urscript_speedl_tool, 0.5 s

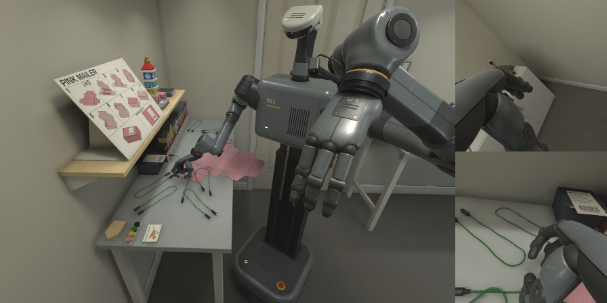R -234 692 901, -10 89 -45, -94 6 35, 11, tips 17 27 108, 26 66 109, 6 44 75, -13 40 67. L 145 220 286, 0 100 0, 61 0 79, 96, tips 17 13 122, 29 -106 123, 6 -107 125, -18 -107 121. Base. Camera 743, 0 51 86, 100 0 0

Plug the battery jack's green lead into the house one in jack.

speedl(in_tool([0.077, -0.061, 0.050, 0.32, -0.04, -0.63]), a=5) # right
rq_move(225) # right
set_thumb([0.000, 0.000, 0.000]) # right
set_index([0.000, 0.000, 0.000]) # right
set_middle([0.000, 0.000, 0.000]) # right
set_ring([0.000, 0.000, 0.000]) # right
speedl(in_tool([0.000, 0.000, 0.000, 0.00, 0.00, 0.00]), a=5) # left
rq_move(0) # left
set_thumb([0.000, 0.000, 0.000]) # left
set_index([0.000, 0.000, 0.000]) # left
set_middle([0.000, 0.000, 0.000]) # left
set_ring([0.000, 0.000, 0.000]) # left
set_base([0.000, 0.000, 0.000])
